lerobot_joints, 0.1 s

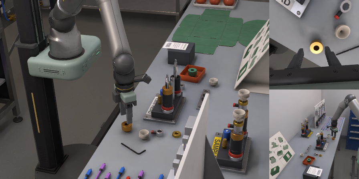R joints 31 41 -11 105 12 35 -89, 434 -320 63, -1 0 -100, 65 -76 -1, 55. Torso joints 528. Base. Camera 940 -1644 999, -29 82 -50, 95 31 -4
{"j1.pos": 30.7, "j2.pos": 40.9, "j3.pos": -10.8, "j4.pos": 105.4, "j5.pos": 12.0, "j6.pos": 35.1, "j7.pos": -89.1, "grip.pos": 50, "t1.pos": 528.0, "forward.pos": 0.0, "left.pos": 0.0, "turn_left.pos": 0.0}

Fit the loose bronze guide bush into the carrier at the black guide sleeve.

{"j1.pos": 30.8, "j2.pos": 41.4, "j3.pos": -10.7, "j4.pos": 105.1, "j5.pos": 12.0, "j6.pos": 34.9, "j7.pos": -89.1, "grip.pos": 50, "t1.pos": 527.9, "forward.pos": 0.0, "left.pos": 0.2, "turn_left.pos": 0.0}
